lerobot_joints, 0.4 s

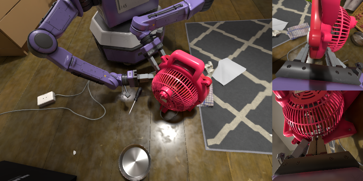R joints 86 55 41 107 83 -57 105, 464 -109 148, 46 89 0, -1 1 -100, 7. L joints 78 8 83 110 -17 131 62, 458 -45 202, 73 13 -67, 18 -98 1, 55. Torso joints 24. Camera 807 -334 720, -48 18 -86, 50 86 -10
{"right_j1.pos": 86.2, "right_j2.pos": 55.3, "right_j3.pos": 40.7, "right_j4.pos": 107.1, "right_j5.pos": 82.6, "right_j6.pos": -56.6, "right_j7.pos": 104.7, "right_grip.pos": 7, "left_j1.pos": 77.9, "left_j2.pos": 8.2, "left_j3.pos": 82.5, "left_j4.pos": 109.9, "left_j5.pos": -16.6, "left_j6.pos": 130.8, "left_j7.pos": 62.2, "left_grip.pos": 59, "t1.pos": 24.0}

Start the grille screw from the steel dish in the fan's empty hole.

{"right_j1.pos": 86.0, "right_j2.pos": 55.2, "right_j3.pos": 40.9, "right_j4.pos": 107.5, "right_j5.pos": 83.0, "right_j6.pos": -56.3, "right_j7.pos": 104.0, "right_grip.pos": 0, "left_j1.pos": 77.9, "left_j2.pos": 8.2, "left_j3.pos": 82.5, "left_j4.pos": 109.9, "left_j5.pos": -16.7, "left_j6.pos": 130.7, "left_j7.pos": 62.2, "left_grip.pos": 17, "t1.pos": 24.0}
